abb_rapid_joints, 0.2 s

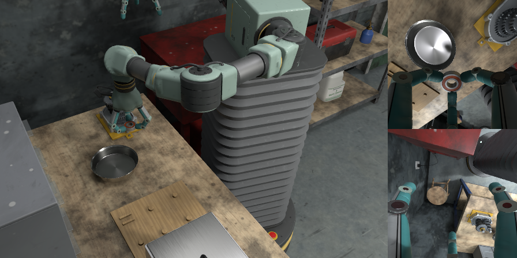R joints -21 128 27 116 -85 90 101, 388 -350 1187, 0 0 -100, 0 100 0, 142, tips 0 -82 147, 71 41 147, -71 41 147. L joints 99 36 -102 99 -115 99 -58, 513 178 1039, 0 0 -100, 1 -100 0, 34, tips 0 24 132, 22 -13 132, -21 -13 132. Torso joints 445. Base. Camera 565 1104 1812, -20 -73 -65, -97 26 1
T_ROB_R: MoveAbsJ [-21.5,127.7,26.7,116.1,-84.7,90.0,101.4], vmax, fine, tool0;
T_ROB_R: g_MoveTo 142.1;
T_ROB_R: Set_thumb [0.0,-81.8,146.7];
T_ROB_R: Set_index [70.7,40.8,146.7];
T_ROB_R: Set_middle [-70.7,40.8,146.7];
T_ROB_L: MoveAbsJ [98.6,35.9,-101.6,98.8,-114.9,99.0,-57.7], vmax, fine, tool0;
T_ROB_L: g_MoveTo 33.8;
T_ROB_L: Set_thumb [0.0,24.2,132.1];
T_ROB_L: Set_index [22.4,-13.2,132.0];
T_ROB_L: Set_middle [-21.2,-12.6,131.8];
Set_torso [445.3];
Set_base [0.0,0.0,0.0];

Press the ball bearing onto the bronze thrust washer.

T_ROB_R: MoveAbsJ [-21.4,127.6,26.7,116.1,-84.7,90.0,101.4], vmax, fine, tool0;
T_ROB_L: MoveAbsJ [98.5,26.0,-99.6,93.0,-114.3,101.0,-49.9], vmax, fine, tool0;
T_ROB_L: g_MoveTo 19.2;
T_ROB_L: Set_thumb [0.0,4.9,118.7];
T_ROB_L: Set_index [-4.8,2.9,109.0];
T_ROB_L: Set_middle [5.8,2.5,109.8];
Set_base [0.0,-0.1,0.0];
